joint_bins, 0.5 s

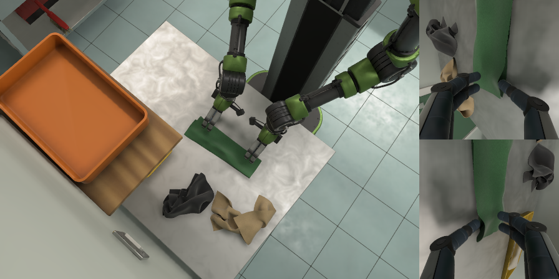R joints -34 -13 85 -7 -73 28, 399 -86 856, 67 0 -74, 73 17 66, 30, tips 0 -24 146, 12 23 147, -12 24 147. L joints -28 -17 88 -1 -70 28, 389 111 856, 67 0 -75, -75 0 -67, 31, tips 0 25 145, 12 -23 146, -12 -23 146. Torso joints 842. Base. Camera 729 210 2141, -21 -19 -96, -66 75 0

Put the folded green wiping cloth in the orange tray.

127 123 141 137 117 134 61 128 128 128 128 128 128 128 127 128 128 122 141 136 118 133 63 128 128 128 128 128 128 128 128 128 128 128 128 128
